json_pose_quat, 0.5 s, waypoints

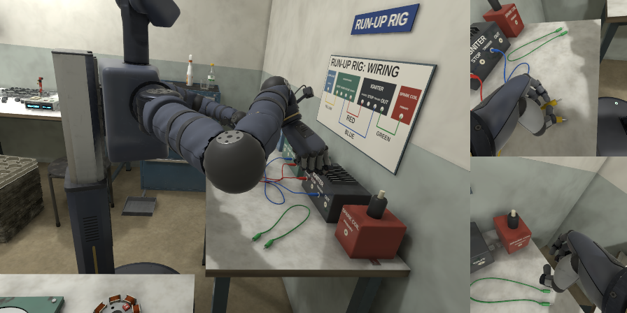R 401 -430 219, 25 5 -97, 18 -98 0, 11, tips 17 28 106, 17 66 107, 6 43 74, -10 40 66, -21 39 59. L 378 -82 39, -38 1 -93, -27 96 12, 2, tips 18 -34 107, 18 -56 108, 7 -45 63, -10 -42 56, -22 -41 51. Base. Camera -77 -876 494, 46 80 -38, 89 -45 11
{"right": {"position": [0.401, -0.430, 0.219], "rotation": [0.012, -0.988, -0.088, -0.128], "gripper": 0.011, "thumb": [0.017, 0.028, 0.106], "index": [0.017, 0.066, 0.107], "middle": [0.006, 0.043, 0.074], "ring": [-0.010, 0.040, 0.066], "little": [-0.021, 0.039, 0.059]}, "left": {"position": [0.378, -0.082, 0.039], "rotation": [0.189, 0.145, -0.971, -0.035], "gripper": 0.002, "thumb": [0.018, -0.034, 0.107], "index": [0.018, -0.056, 0.108], "middle": [0.007, -0.045, 0.063], "ring": [-0.010, -0.042, 0.056], "little": [-0.022, -0.041, 0.051]}, "base": [0.000, 0.000, 0.000]}

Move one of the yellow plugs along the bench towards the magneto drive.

{"right": {"thumb": [0.017, 0.029, 0.106], "middle": [0.006, 0.044, 0.074], "ring": [-0.010, 0.040, 0.065]}, "left": {"position": [0.411, -0.049, 0.074], "rotation": [0.191, 0.265, -0.945, -0.026], "gripper": 0.000, "thumb": [0.018, -0.040, 0.103], "index": [0.019, -0.051, 0.105], "ring": [-0.010, -0.044, 0.056], "little": [-0.021, -0.041, 0.051]}}
